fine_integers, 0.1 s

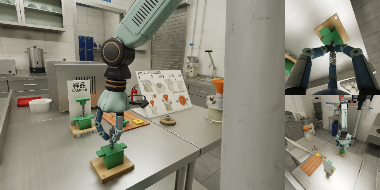R 280 257 111, 2 8 -100, -63 78 5, 10, tips 0 -13 146, 12 7 145, -11 7 145. Base. Camera -150 365 356, 87 -42 -24, -43 -90 4
27973,25667,11091,-10300,29177,1022,1042,0,-1315,14604,1187,684,14548,-1086,675,14547,0,0,0

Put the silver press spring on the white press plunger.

27882,25631,10391,-10285,29157,1025,0,0,-515,14208,283,79,14046,-296,251,14147,-3,-15,-5
